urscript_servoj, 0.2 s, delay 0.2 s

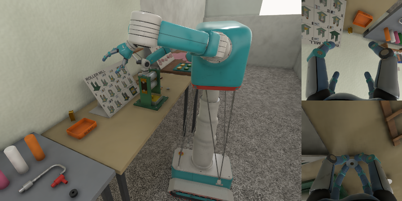R joints 60 39 -76 73 -106 69 33, 509 -228 22, 1 1 -100, -97 -24 -1, 22, tips 0 -17 122, 18 0 122, 0 19 122, -18 0 122. L joints 97 68 -84 126 -128 80 -130, 523 241 381, 76 13 -63, -56 62 -55, 103, tips 0 59 123, 59 0 123, 0 -58 124, -59 0 123. Torso joints 489. Base. Camera 98 994 619, 26 -83 -49, -96 -26 -6
servoj([1.0454, 0.6768, -1.3333, 1.2749, -1.8560, 1.2100, 0.5826]) # right
rq_move(210) # right
set_thumb([0.000, -0.017, 0.122]) # right
set_index([0.018, 0.000, 0.122]) # right
set_middle([0.000, 0.019, 0.122]) # right
set_ring([-0.018, 0.000, 0.122]) # right
servoj([1.6979, 1.1909, -1.4715, 2.1960, -2.2269, 1.3937, -2.2647]) # left
rq_move(46) # left
set_thumb([0.000, 0.059, 0.123]) # left
set_index([0.059, 0.000, 0.123]) # left
set_middle([0.000, -0.058, 0.124]) # left
set_ring([-0.059, 0.000, 0.123]) # left
set_torso([0.489])
set_base([0.000, 0.000, 0.0000])

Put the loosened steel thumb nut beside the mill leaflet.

servoj([1.0434, 0.6714, -1.3342, 1.2661, -1.8572, 1.2062, 0.5792]) # right
rq_move(241) # right
set_thumb([0.000, -0.009, 0.118]) # right
set_index([0.008, 0.000, 0.118]) # right
set_middle([-0.003, 0.007, 0.117]) # right
set_ring([-0.007, 0.000, 0.117]) # right
set_index([0.059, 0.000, 0.124]) # left
set_ring([-0.059, 0.000, 0.124]) # left
